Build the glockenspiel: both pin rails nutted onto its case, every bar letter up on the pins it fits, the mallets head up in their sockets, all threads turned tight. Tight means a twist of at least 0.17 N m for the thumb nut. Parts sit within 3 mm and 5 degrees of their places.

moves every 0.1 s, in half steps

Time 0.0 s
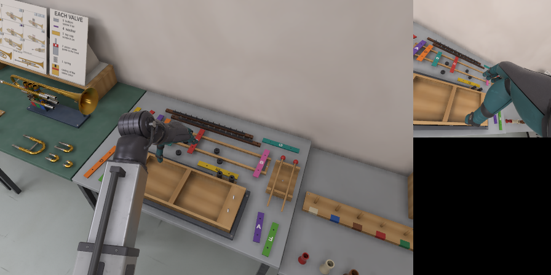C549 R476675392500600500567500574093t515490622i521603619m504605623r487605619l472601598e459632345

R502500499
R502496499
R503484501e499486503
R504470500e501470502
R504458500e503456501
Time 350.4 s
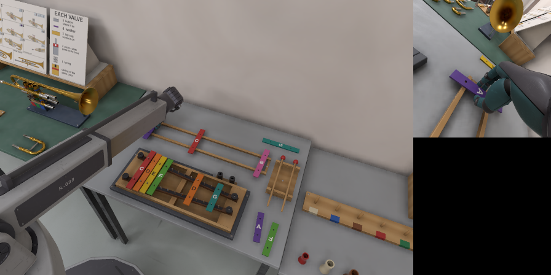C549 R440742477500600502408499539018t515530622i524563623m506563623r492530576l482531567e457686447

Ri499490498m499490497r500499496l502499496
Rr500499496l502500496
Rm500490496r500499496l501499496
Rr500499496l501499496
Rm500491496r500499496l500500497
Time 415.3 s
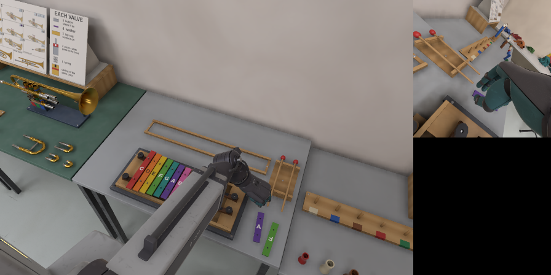C549 R546726378501600505596500473016t515532622i524563623m506563623r491531578l481532571e506669358

hold
hold
hold
B499499500
B495493500
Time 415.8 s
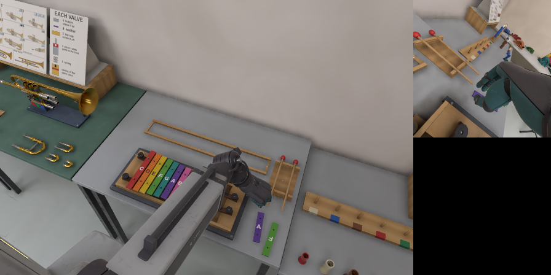C549 R546726378502600505596499473016t515532622i524563623m506563623r491531578l481532571e506669358

B486482500
B479473500
B476469500
B479473500
B486483500
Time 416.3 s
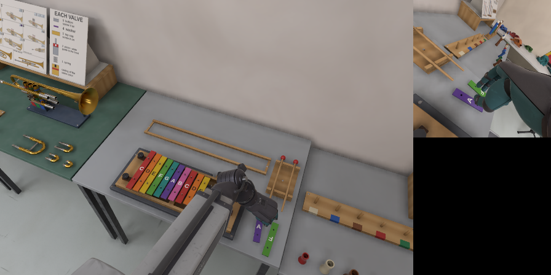C549 R549726362502600506596499473016t515532622i524563623m506563623r491531578l481532571e509669342

hold
hold
hold
hold
hold
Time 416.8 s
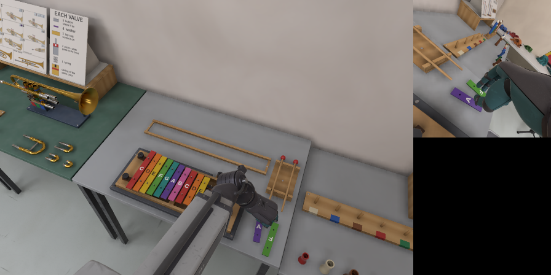C549 R549726360502600505596499473016t515532622i524563623m506563623r491531578l481532571e509669340

hold
hold
R501534502
R501562502500498500500
R501548502
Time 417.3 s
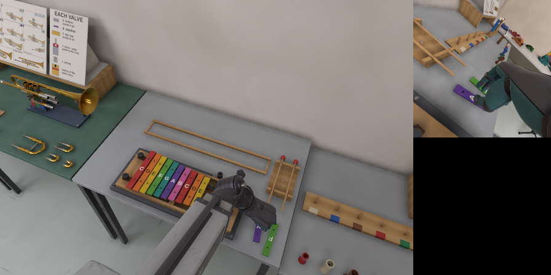C549 R548734361502600505597499474016t515532622i524563623m506563623r491531578l481532571e509675341

hold
R502502499
hold
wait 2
R503514501
R505528502502502499500
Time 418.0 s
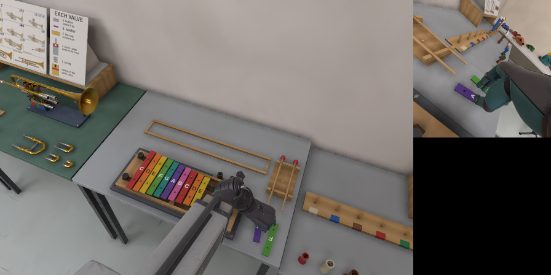C549 R548736361502600505596499474016t515532622i524563623m506563623r491531578l481532571e509677341

R505534502
R503532501
R502526499
R502520499
R502512499
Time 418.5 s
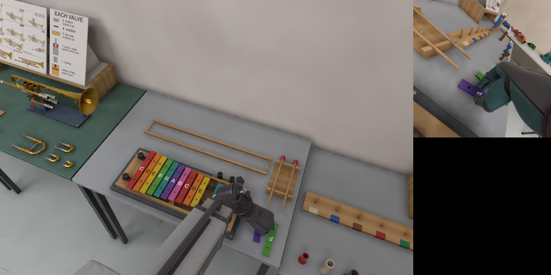C549 R549743361503600506596499473016t515532622i524563623m506563623r491531578l481532571e510684341

R501504502501500502500
hold
R503502501
Rt499500500
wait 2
Rt500499500i500498500
Ri500497500
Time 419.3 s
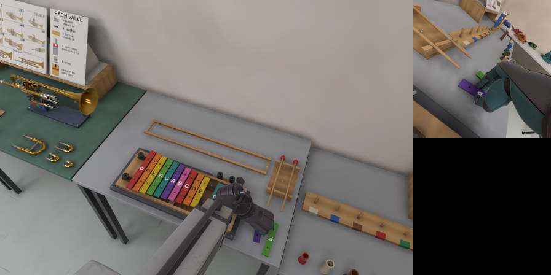C549 R549744361502600506596500473016t515532622i524563623m506564623r491531578l481532571e510684341

Ri500496500
Rt500504499i499500500m500498499
Rt501508498i499499500m500495499r500499497l501500498
Rr500499496l502500497
Ri500497499r500499496l502499496
Rt500505499m500495498r500499496l501499496
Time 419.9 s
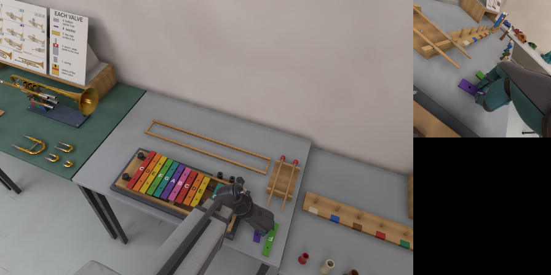C549 R549743361502600506596499473011t516535621i523561623m506562623r491530575l482531567e510684341

Rt500505499r500499496l501500497
Rr500499496
hold
Rt500506498i500499500r500500497l501500499
Rt500507498i500498500m500496499r500500496l501500498
Rt501508497r500499496l501500497
